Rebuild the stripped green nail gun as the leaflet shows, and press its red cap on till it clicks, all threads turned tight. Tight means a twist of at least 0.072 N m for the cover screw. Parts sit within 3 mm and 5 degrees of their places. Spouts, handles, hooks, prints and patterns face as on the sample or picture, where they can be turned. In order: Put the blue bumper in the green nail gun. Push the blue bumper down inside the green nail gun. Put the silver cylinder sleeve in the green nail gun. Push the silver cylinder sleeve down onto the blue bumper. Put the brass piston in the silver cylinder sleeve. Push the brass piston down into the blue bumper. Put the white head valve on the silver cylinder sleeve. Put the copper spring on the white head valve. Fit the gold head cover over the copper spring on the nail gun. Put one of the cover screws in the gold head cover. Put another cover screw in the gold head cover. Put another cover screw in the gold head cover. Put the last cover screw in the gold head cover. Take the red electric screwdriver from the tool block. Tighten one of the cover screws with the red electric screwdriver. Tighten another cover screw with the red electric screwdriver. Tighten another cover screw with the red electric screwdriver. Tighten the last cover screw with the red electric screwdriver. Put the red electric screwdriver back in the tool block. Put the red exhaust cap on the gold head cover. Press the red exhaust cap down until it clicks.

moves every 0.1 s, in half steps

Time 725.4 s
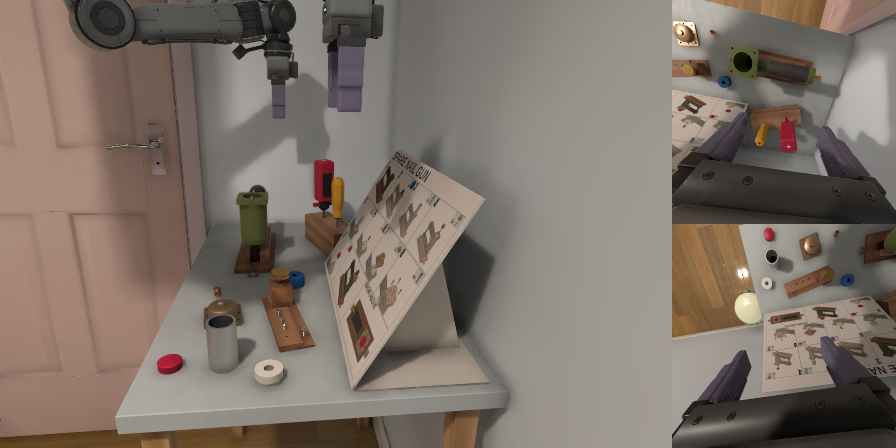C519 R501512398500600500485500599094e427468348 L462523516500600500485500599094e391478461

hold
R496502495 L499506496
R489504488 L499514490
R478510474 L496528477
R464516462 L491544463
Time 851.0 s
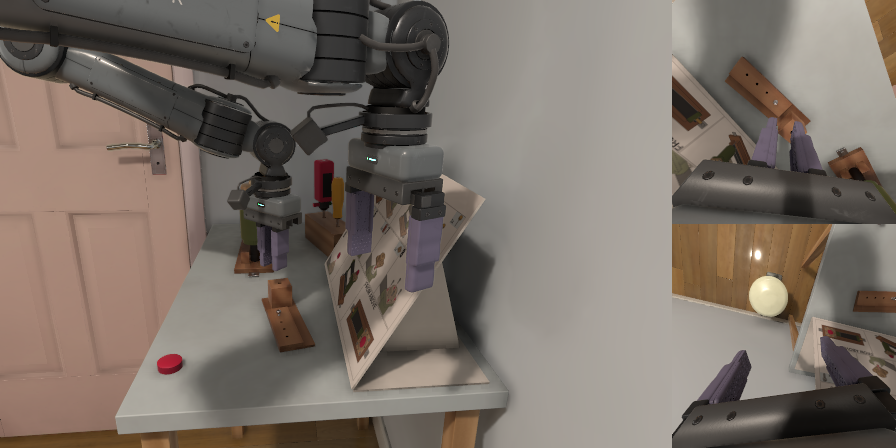C519 R514550355500600500447500585094e439486305 L471584425500600500420500560021e390492419

L507572470
L502552487
L501532496
L500514500
L500504500
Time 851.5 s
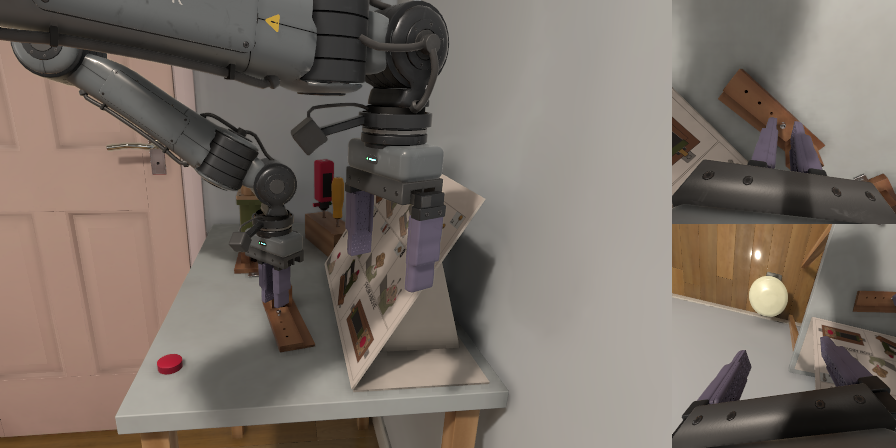C519 R514551356500600500447500585094e439486305 L472597421500600500420500560021e398493416

hold
hold
L500512500
L500524500
L500526500
L500524500
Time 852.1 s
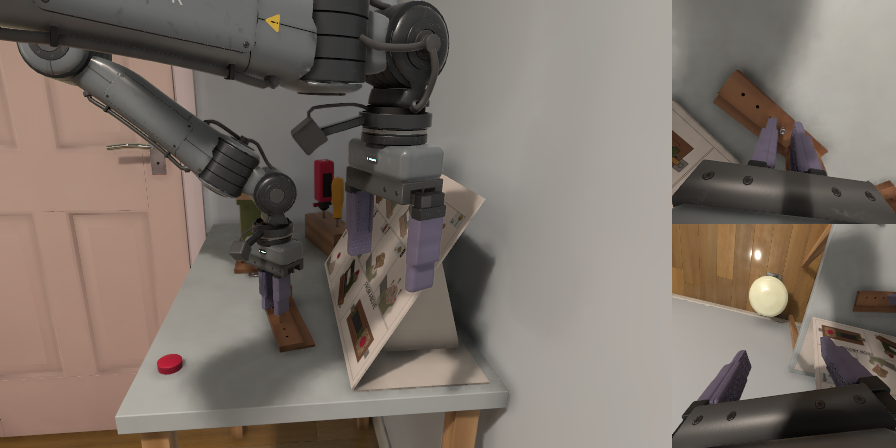C519 R514550356500600500447500585094e439486305 L472601421500600500420500560021e400493416

L500514500
L500504500
hold
L500500500500500500479
hold
hold
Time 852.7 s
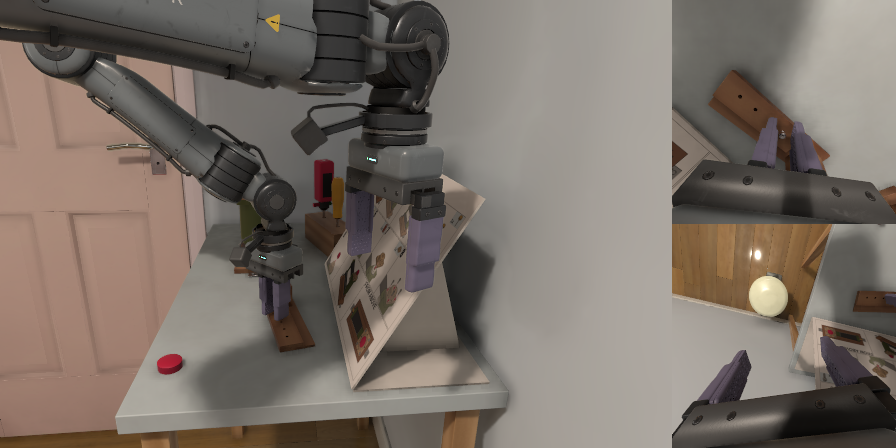C519 R514551356500600500447500585094e439486305 L472603421500600500420500560014e401493416

hold
hold
hold
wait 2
L500490500
L499476503
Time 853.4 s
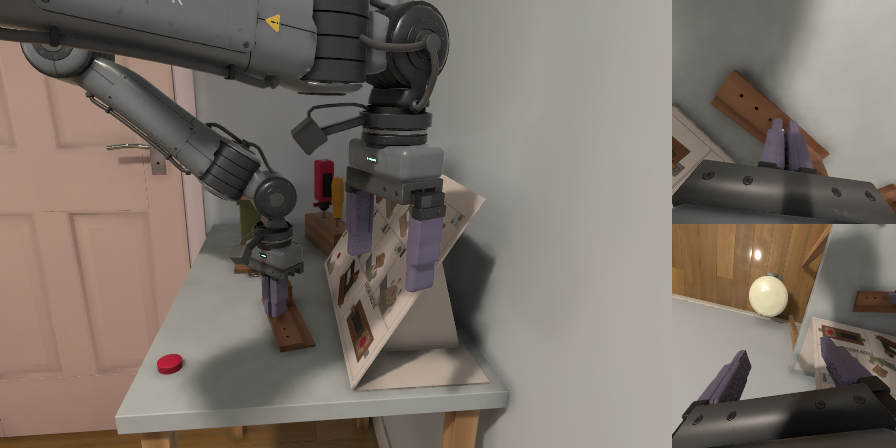C519 R514550356500600500447500585094e439486305 L472601421500600500420500560008e401493416

L494454508
L491438518
L482430535
L473426553
L466430565
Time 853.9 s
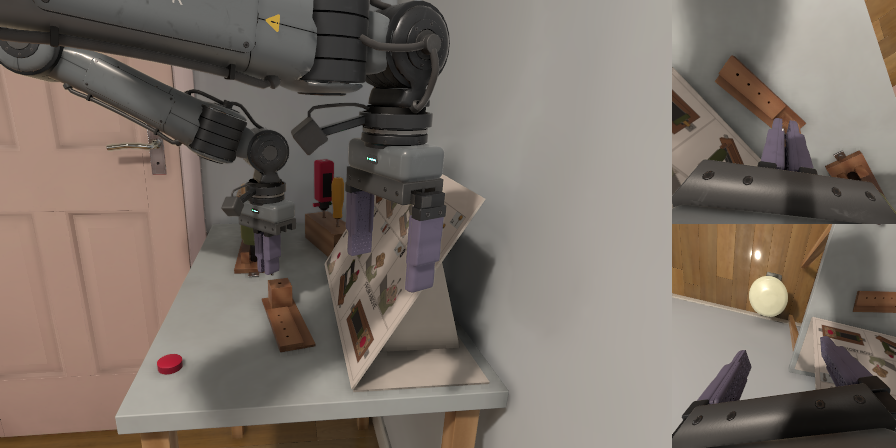C519 R514550355500600500447500585094e439486305 L469585429500600500420500560008e388492418

L463436569
L463440573
L461444575
L462448577
L460450578
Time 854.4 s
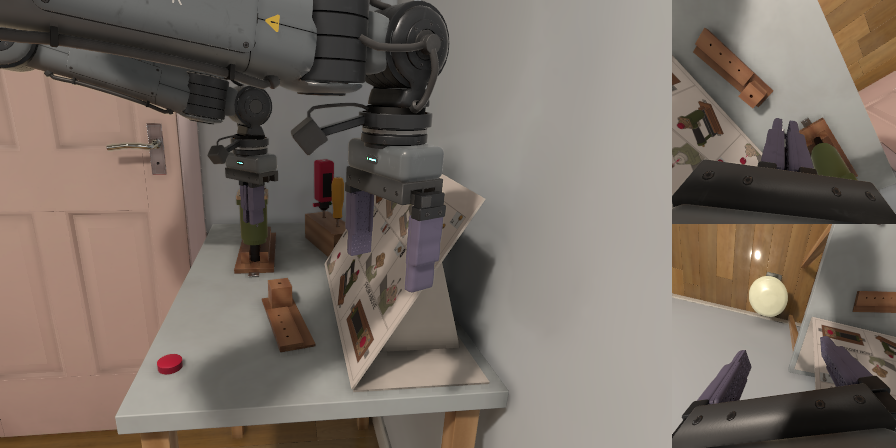C519 R514551356500600500447500585094e439486305 L458568449500600500420501560008e377489417

L461452580
L459456581
L460462578
L461468575
L470478564
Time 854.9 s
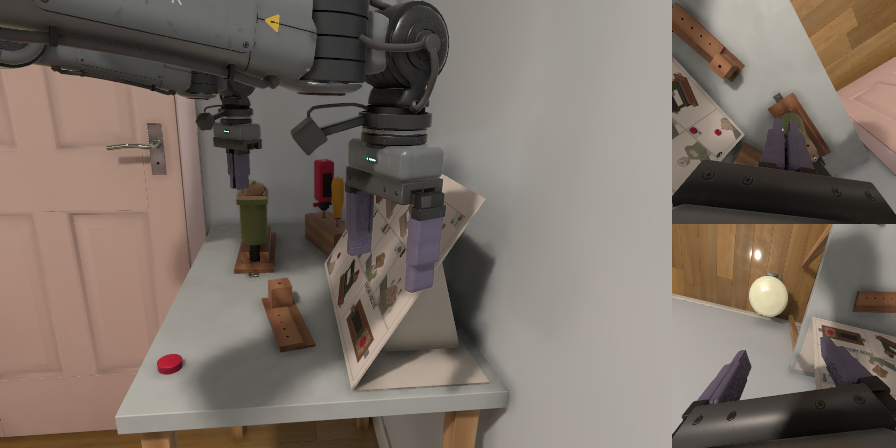C519 R514551355500600500447500585094e439486305 L447557471500600499420501560008e382488409

L477490547
L487504525
L495512510
L499510503
hold
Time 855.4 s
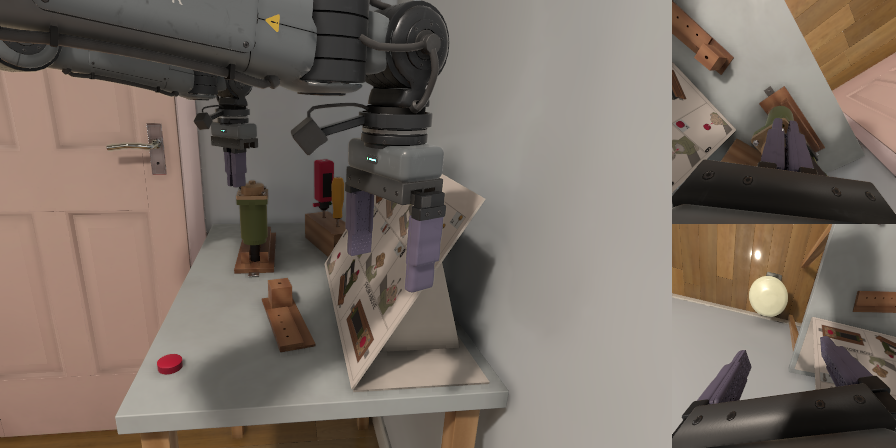C519 R514550356500600500447500585094e439486305 L443557478500600500420500560008e386489409

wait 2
L502502499
L500506500
L500510500
L500510500
L500510500
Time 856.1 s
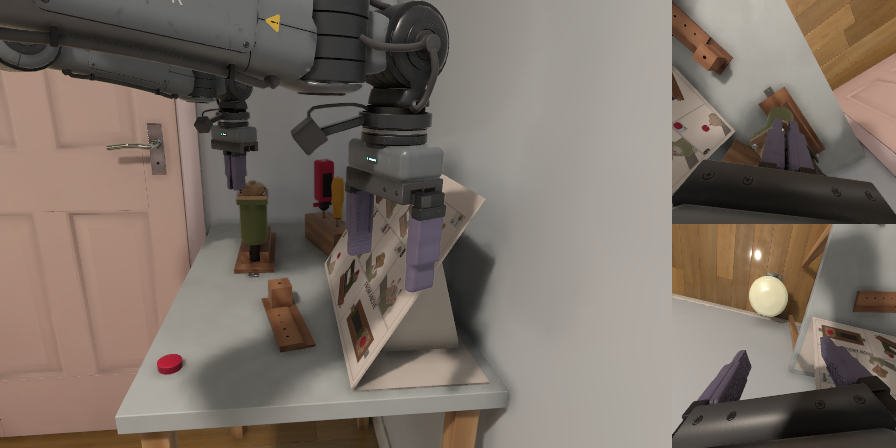C519 R514551356500600500447500585094e439486305 L443559478500600500420500560008e386489409

L500510500
L500510500
L500510500
L500508500
hold
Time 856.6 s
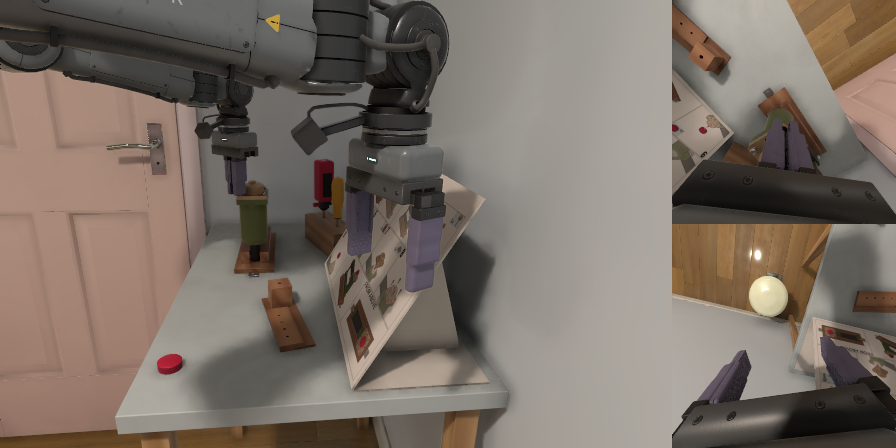C519 R514550356500600500447500585094e439486305 L443562478500600500420500560008e387489409

L500502500
hold
L500500500500500500513
hold
hold
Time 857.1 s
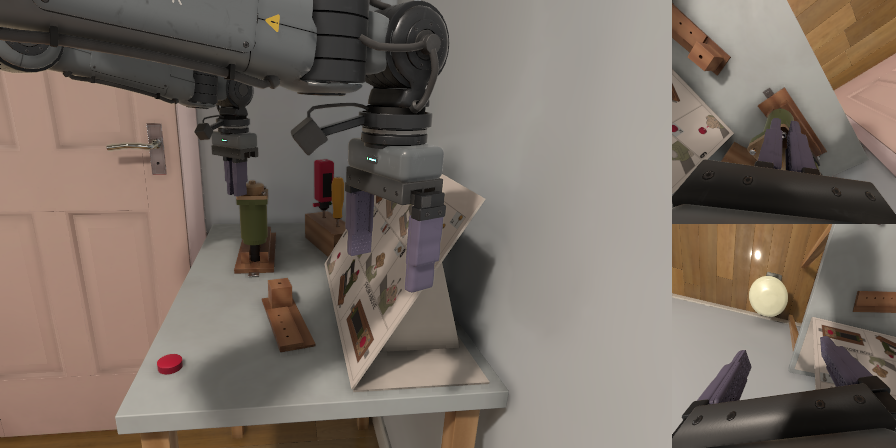C519 R514551356500600500447500585094e439486305 L443562478500600500420500560019e387489409

hold
hold
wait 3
L500490500
L503476501
L509464510500506500500
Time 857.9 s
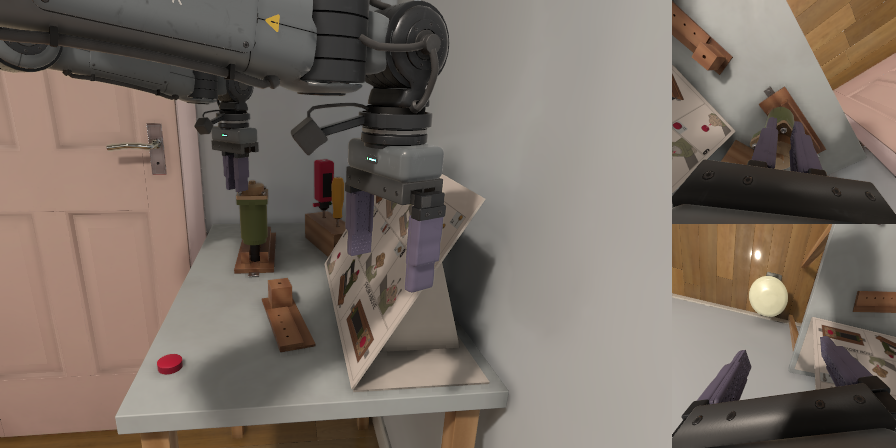C519 R514551355500600500447500585094e439486305 L444558478500600500420500560021e386489409

L517458520500512500540
L534456541500516500540
L553460561500516500540
L566466573500516500540
L566472575500518500535
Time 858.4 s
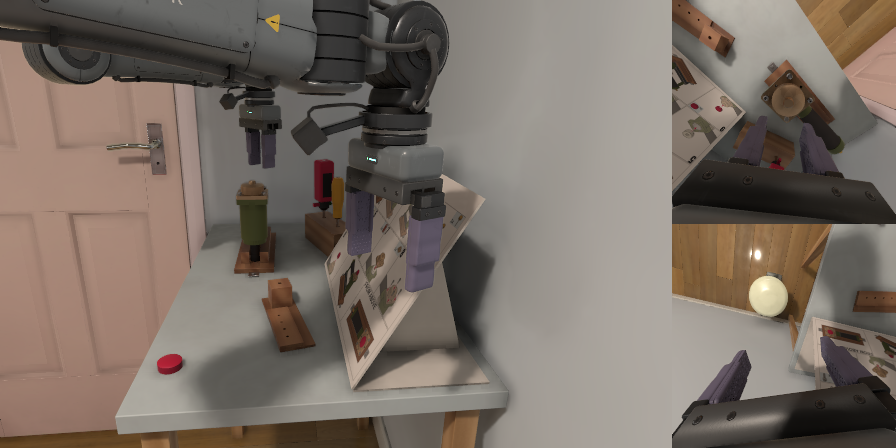C519 R514550356500600500447500585094e439486305 L457548493500600500430500572052e397493421

L567478577500518500500
L567482579500516500500
L569484579500516500500
L569486579502516499500
L569490579502516499500
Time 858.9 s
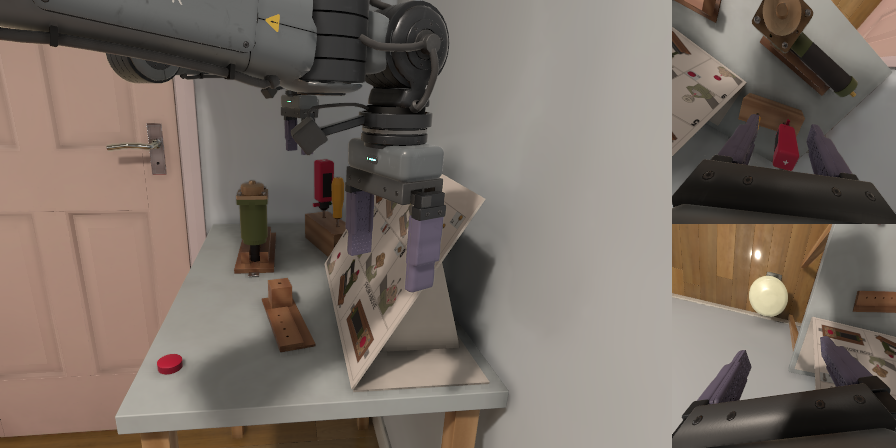C519 R514550356500600500447500585094e439486305 L474543512500600500442500581066e416492443

L566496575500518500500
L557502566500518500500
L544508551502516499500
L526514529502512499500
L511516509499508498500
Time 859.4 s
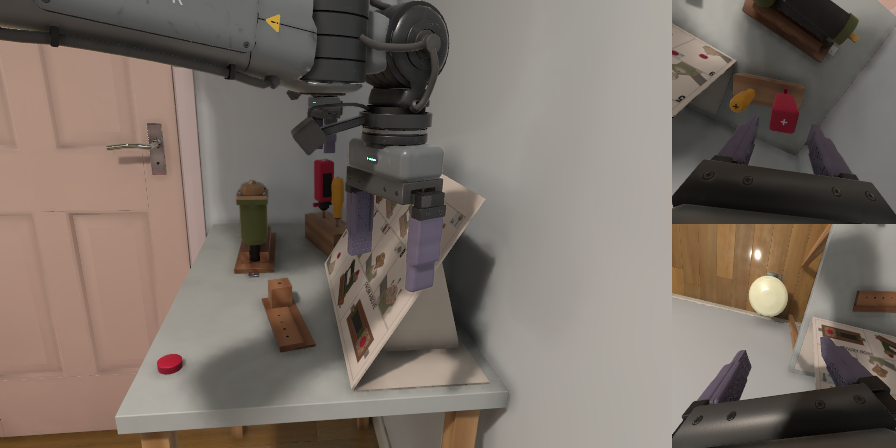C519 R514550356500600500447500585094e439486305 L488545528499600500455500589066e429485460

L503510501499504498500
L500504500502502499500
hold
hold
L500508500500498500500
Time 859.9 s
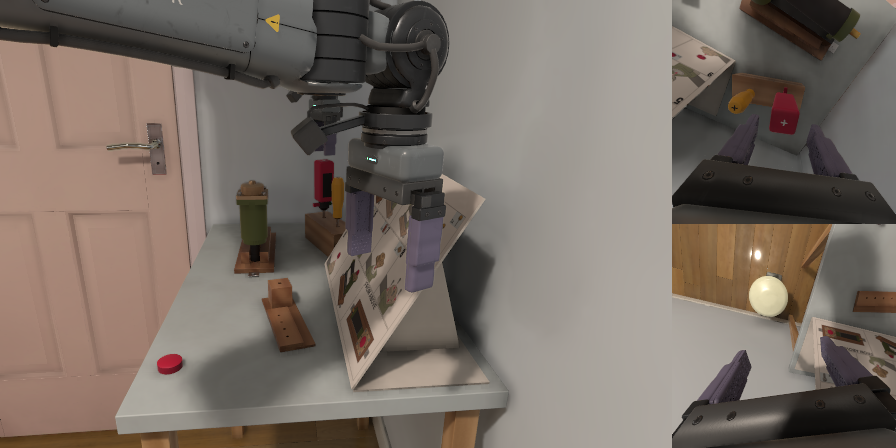C519 R514551356500600500447500585094e439486305 L488546529500600500456500590066e429485461

L500520500500496500500
L501536502500494500500
L501550502
L500558500500498500500
L502562499
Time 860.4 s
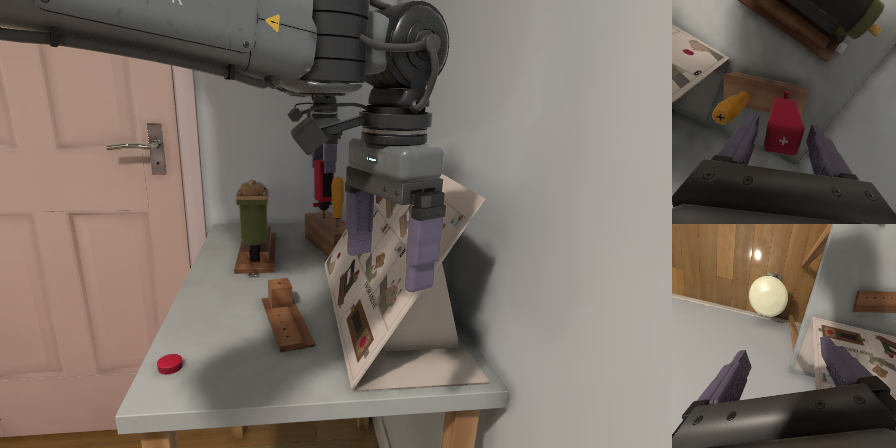C519 R514551356500600500447500585094e439486305 L488559529500600500453500588066e430484463

L500560500
L500554500
L500540500
L500524500
L500510500
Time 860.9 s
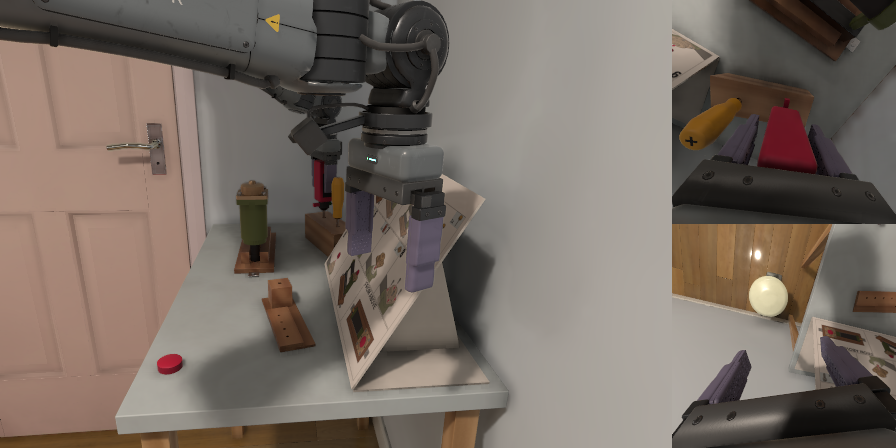C519 R514550356500600500447500585094e439486305 L488570529500600500453500588066e432481466

hold
hold
L500500500500500500472
hold
hold
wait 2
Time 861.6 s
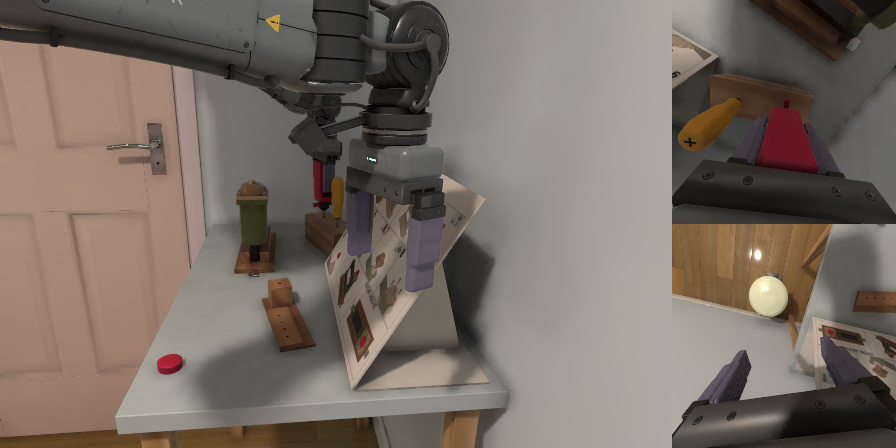C519 R514550356500600500447500585094e439486305 L488570529500600500453500588047e432481466

hold
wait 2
R500496500 L500496500
R500482500e500482500 L500482500e502482499
R500466500e500464500 L500464500e502464499
R501458502e500456500 L501452502e500456500
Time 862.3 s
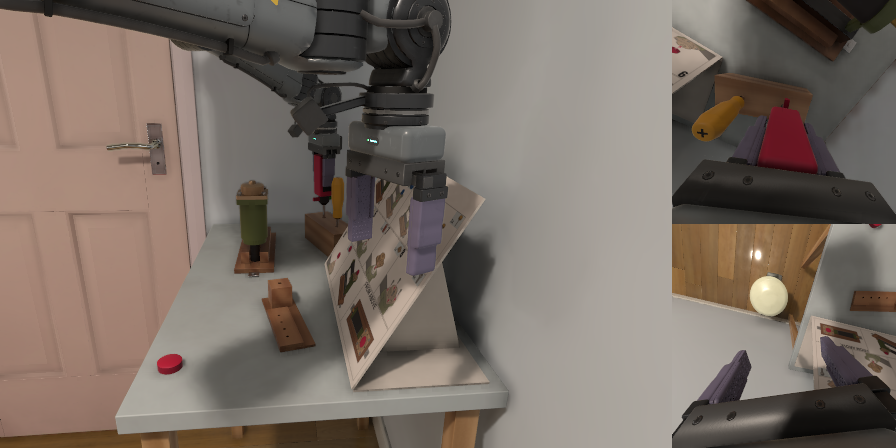C519 R514545355500600500447500585094e439482305 L488565529500600500453500588046e432478466

R500458500e500458500 L501452502e500460500
R500464500e500460500 L500462500e501458502
R500480500e500474500 L500478500e503472501
Re500492500 Le503492501
hold
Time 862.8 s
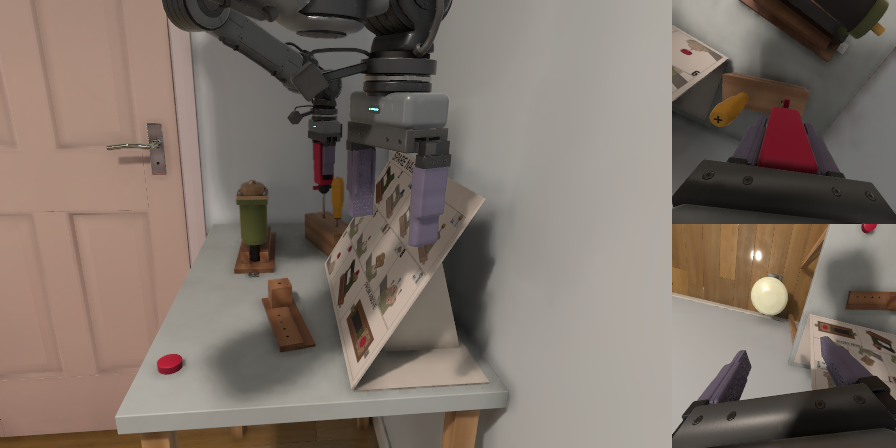C519 R514539355500600500447500585094e439474305 L488559529500600500453500588046e433469466

hold
hold
L500496500
L502486499
L502472499
L501450502500496500500
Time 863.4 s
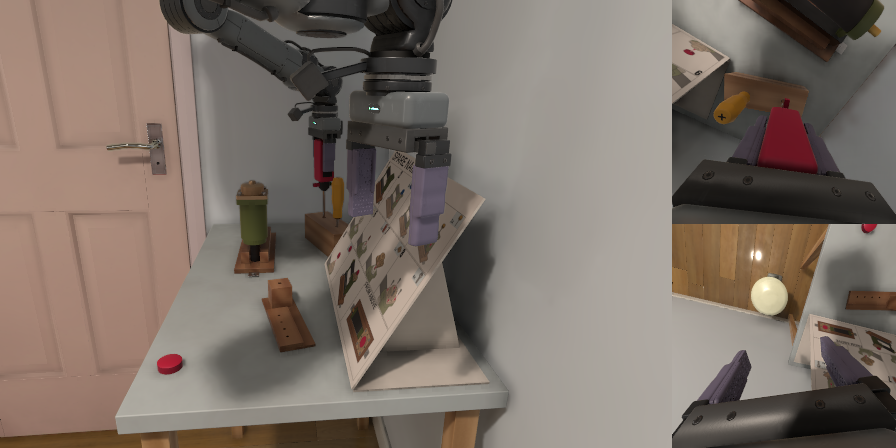C519 R514539355500600500447500585094e439474305 L489556528500600500453500588046e432470465

L497434499500490500500
L489432487500478500500
L483436472498468501500
L475442462498466501500
L471448457500464500500
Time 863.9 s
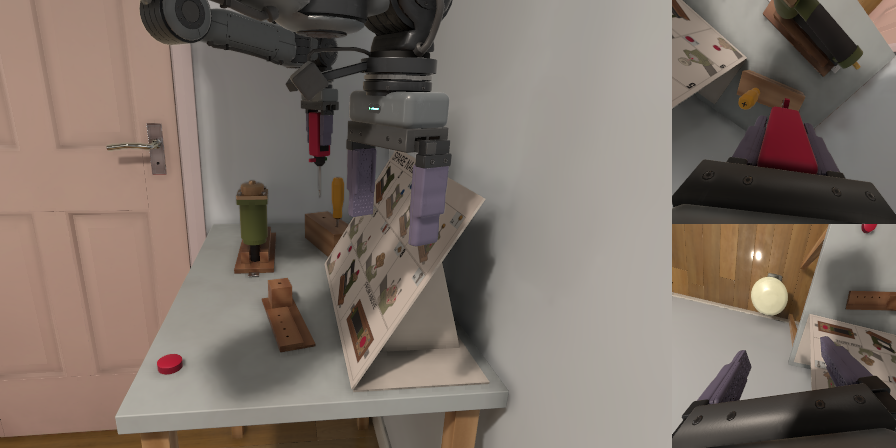C519 R514539355500600500447500585094e439474305 L485538523500600500435500576046e425476455

L467456450500464500500
L466462448499466503500
L466466446499466503500
L465468444500464500500
L463470443500464500500
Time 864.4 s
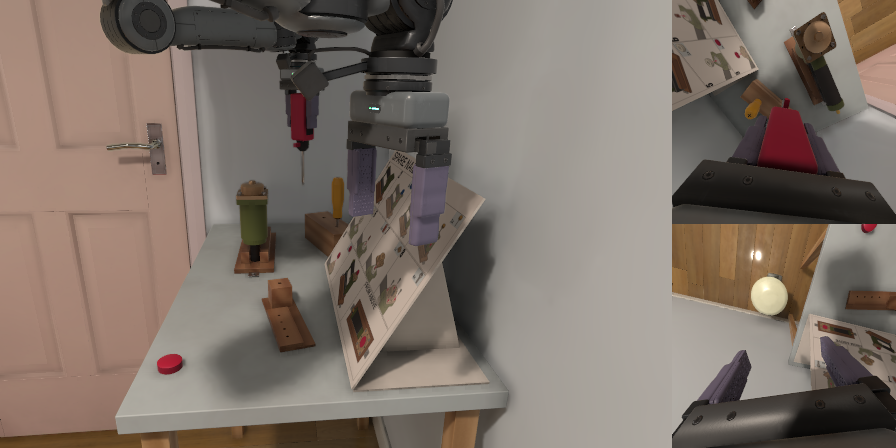C519 R514539355500600500447500585094e439474305 L475527508500600500413500549046e413481443

L463472443498464501500
L463476443498464501500
L462478441498466501500
L460480441499466503500
L462484441501464502500
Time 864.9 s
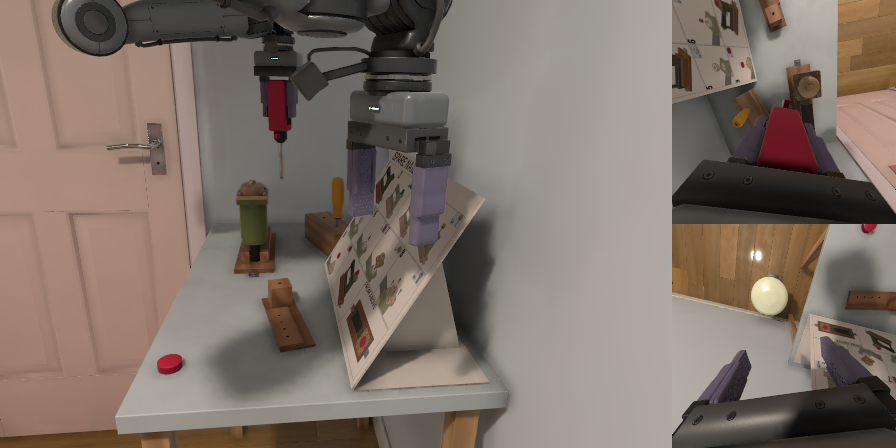C519 R514539355500600500447500585094e439474305 L465521493500600499402500520046e397482435

L465492444500464500500
L468498452498466501500
L479506469498474501500
L492512488500482500500
L499508496500490500500
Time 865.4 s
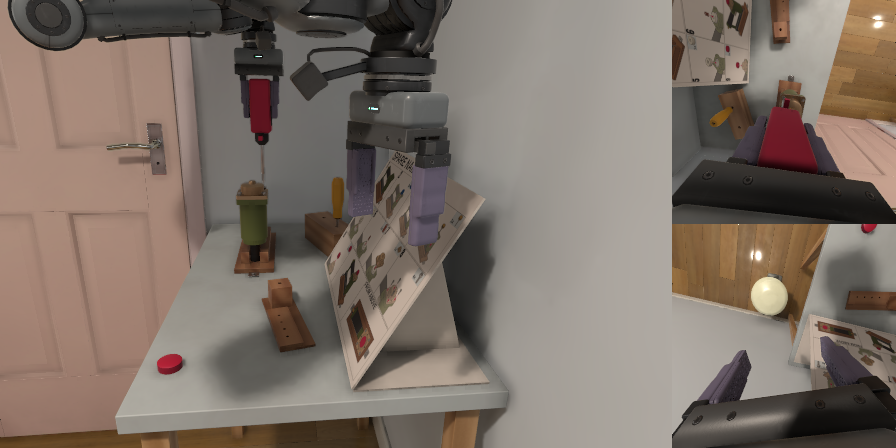C519 R514539355500600500447500585094e439474305 L458522481500600499401499489046e387480430

hold
hold
L501502502
L501506502
L500508500
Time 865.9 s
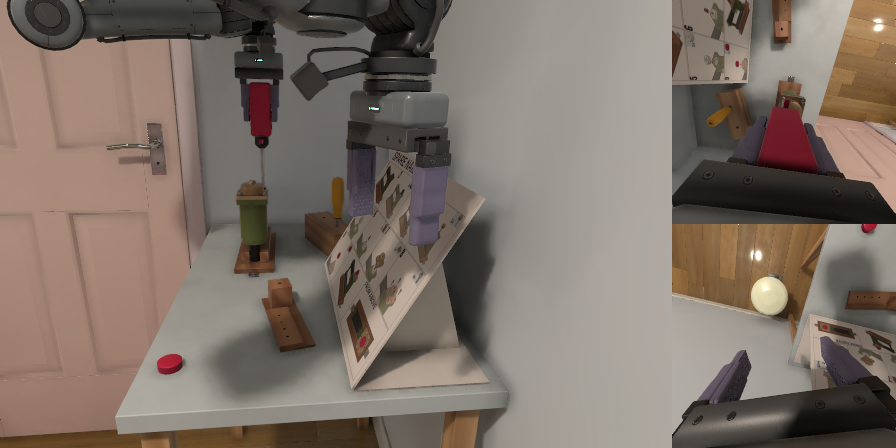C519 R514539355500600500447500585094e439474305 L457523481499600498401499488046e387480429

L500508500
L500508500
L500508500
L500508500
L501508502
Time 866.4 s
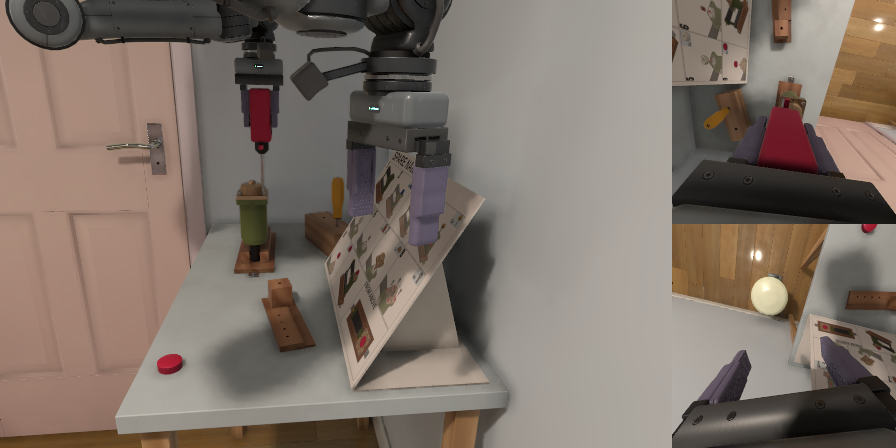C519 R514539355500600500447500585094e439474305 L457526481499600499401499488046e387480428

L501508502
L499510498499500498500
hold
hold
L499510498
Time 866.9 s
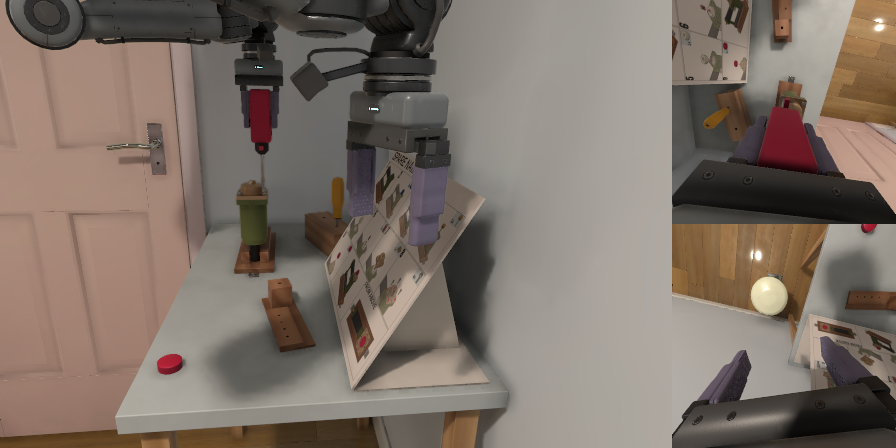C519 R514539356500600500447500585094e439474305 L457526481499600498401499487046e387480428

hold
L499512498
hold
hold
hold
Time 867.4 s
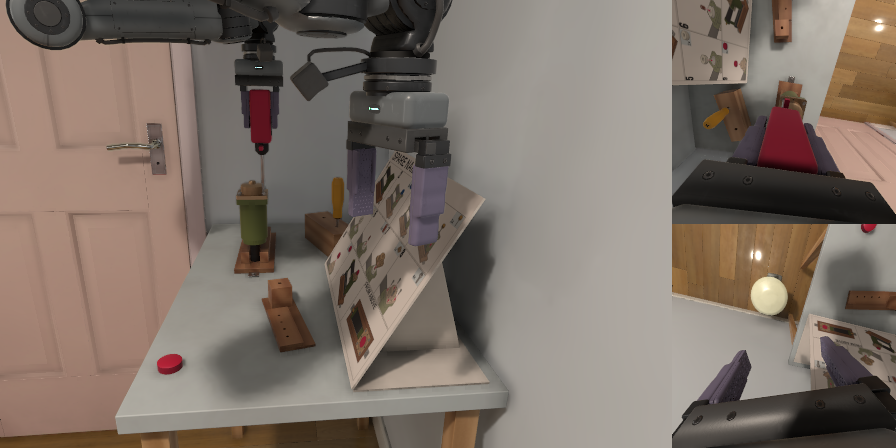C519 R514539356500600500447500585094e439474305 L457526481500600498401499487046e387480428

hold
hold
L499512498
hold
hold
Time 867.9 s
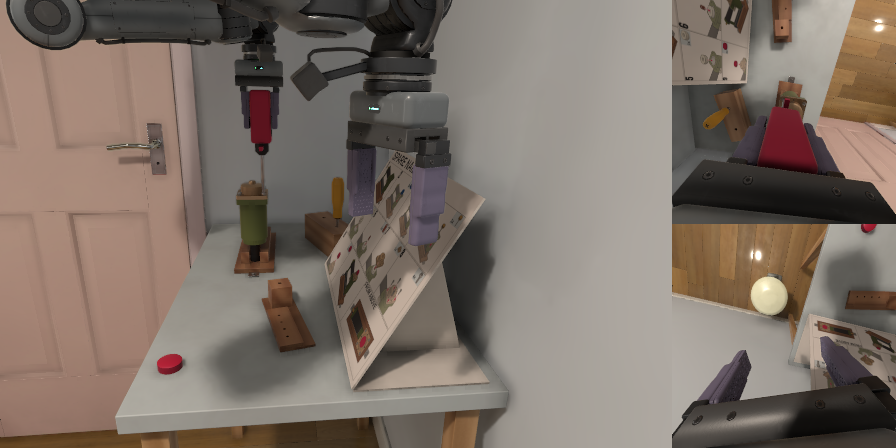C519 R514539356500600500447500585094e439474305 L457527481500600498401499487046e388481427

hold
hold
hold
L499512498
hold
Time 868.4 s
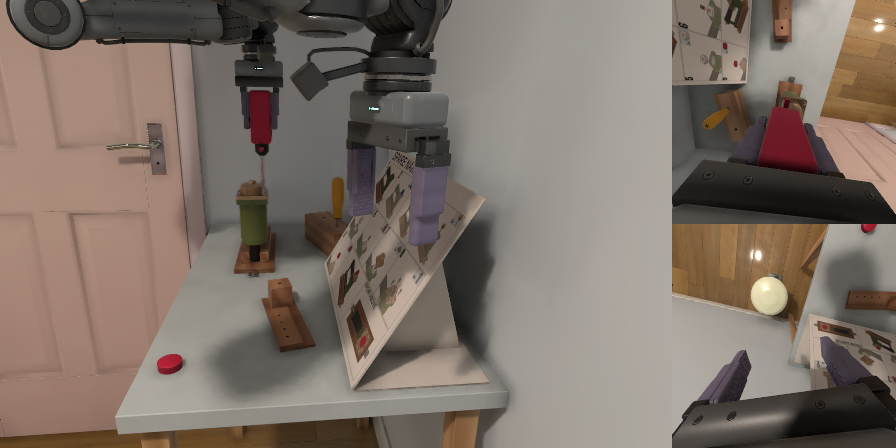C519 R514539356500600500447500585094e439474305 L457527481500600498401499487046e388481427

hold
hold
hold
hold
hold
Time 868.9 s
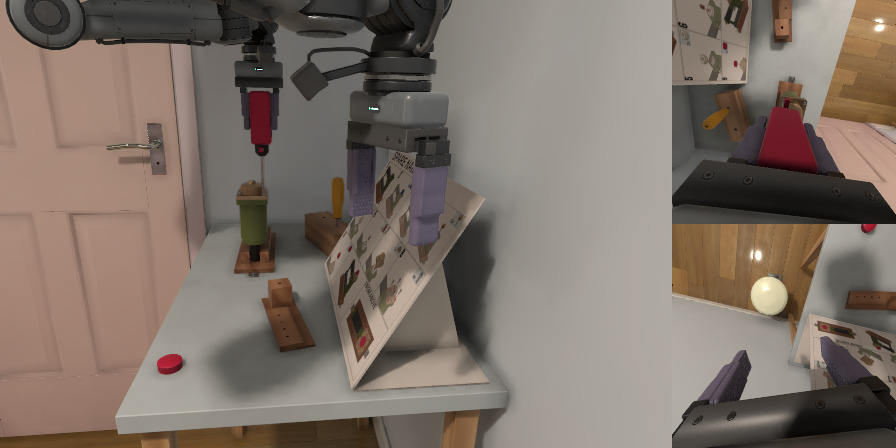C519 R514539356500600500447500585094e439474305 L457527481500600498401499487046e388481427

hold
hold
hold
hold
hold
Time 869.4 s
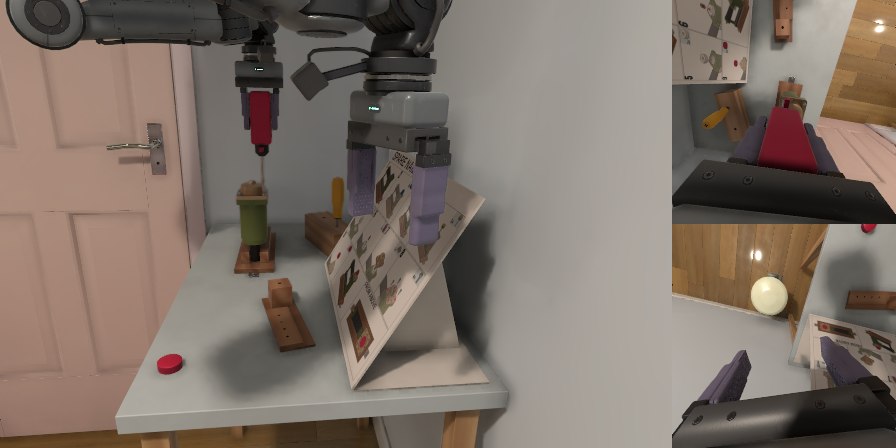C519 R514539356500600500447500585094e439474305 L457527481500600498401499486046e388481427

hold
hold
hold
hold
hold
hold
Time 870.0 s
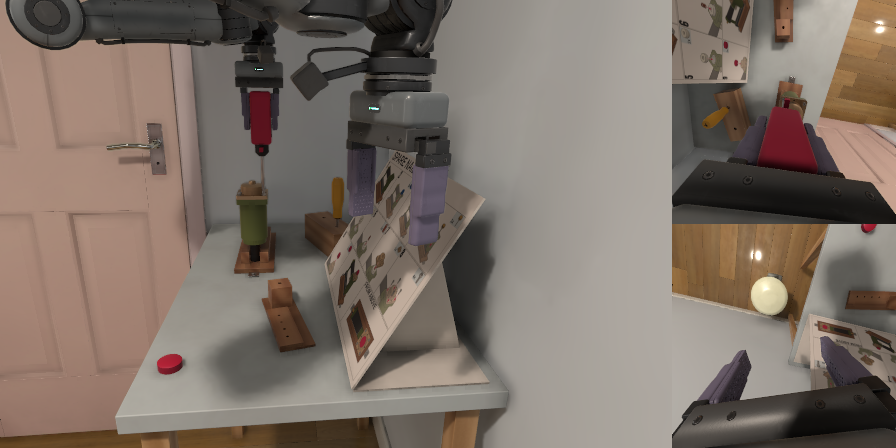C519 R514539356500600500447500585094e439474305 L457527481500600498401500486046e388481427

hold
L499504498500498500500
L499498498500494500500
L499492498
L500484500
L498476501
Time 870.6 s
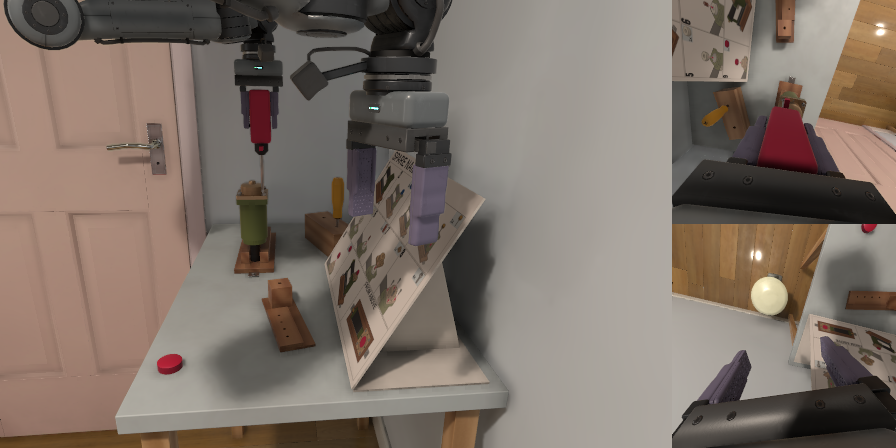C519 R514539355500600500447500585094e439474305 L457526481500600499401500483046e387480428

L494474500
L473472496
L455474496
L448492494
L453510492
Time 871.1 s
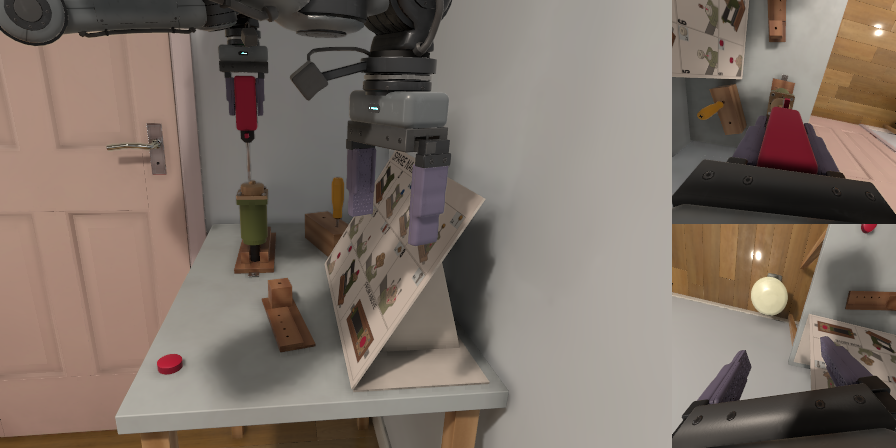C519 R514539355500600500447500585094e439474305 L450520480500600498401500483046e381479424

L469518495
L487520500
L498516501
L502510499
L502508499
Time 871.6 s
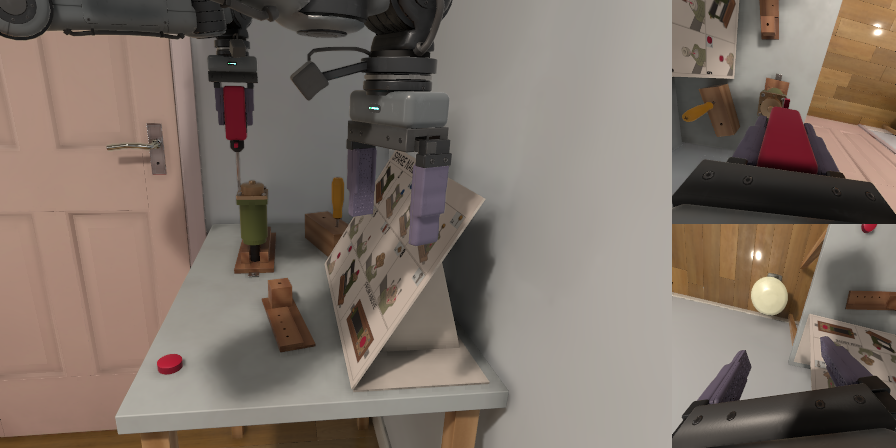C519 R514539355500600500447500585094e439474305 L445525479500600498401500483046e380478420

L500508500
L500508500
L500510500
L499508498500500500500
hold
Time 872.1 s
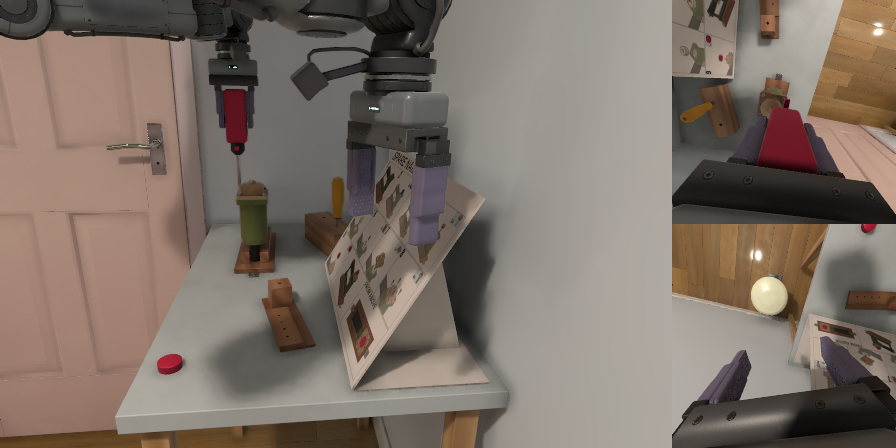C519 R514539356500600500447500585094e439474305 L445526479500600498401500483046e380478419

hold
L499510498
hold
hold
hold
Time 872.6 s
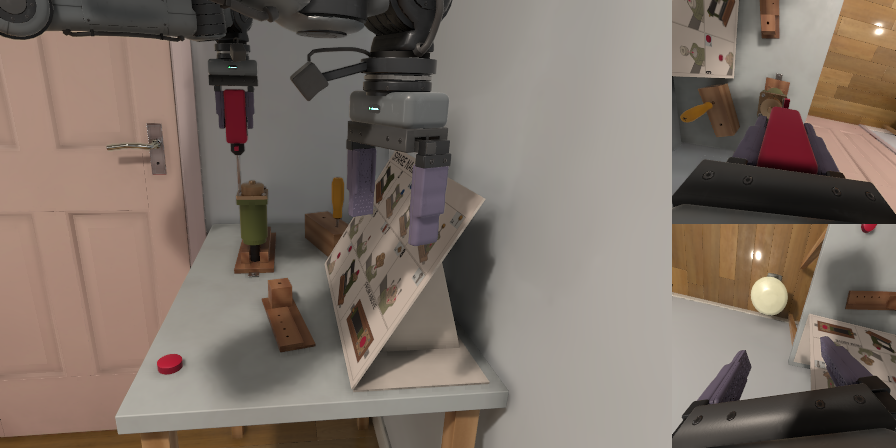C519 R514539356500600500447500585094e439474305 L445527479500600499401500483046e380478419

L499510498
hold
hold
L499510498
hold
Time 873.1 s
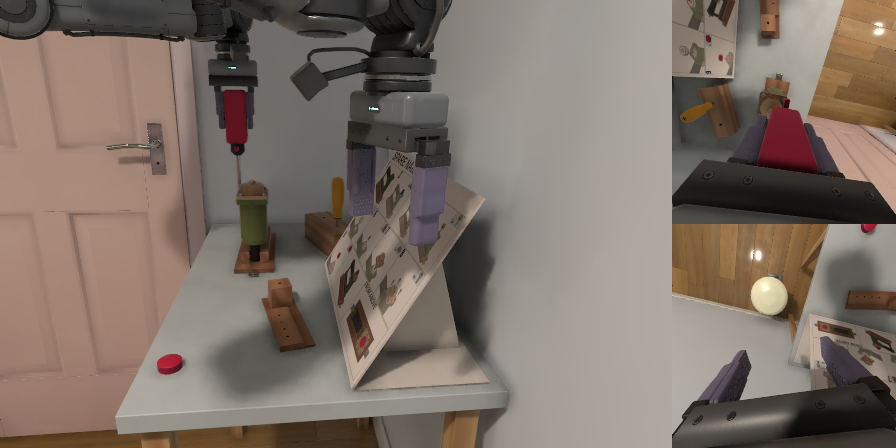C519 R514539356500600500447500585094e439474305 L445527479500600499401500483046e380478419

hold
L499510498
hold
L499510498
hold
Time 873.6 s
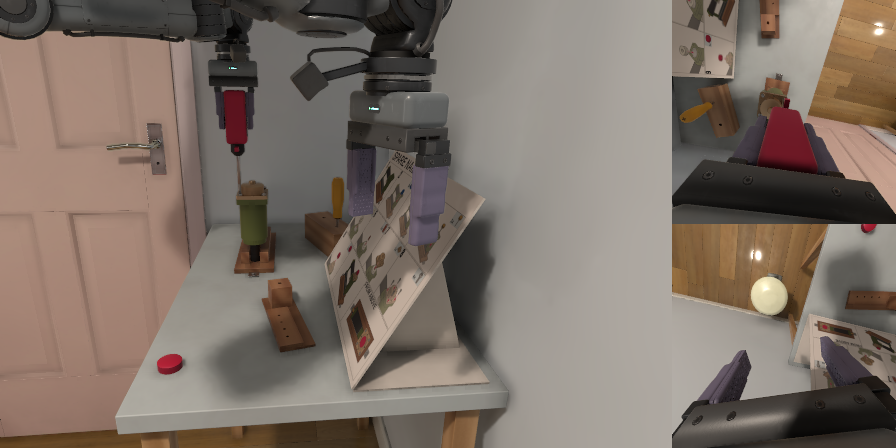C519 R514539356500600500447500585094e439474305 L445527479500600499401500483046e380478419

L499510498
hold
L499510498
hold
hold
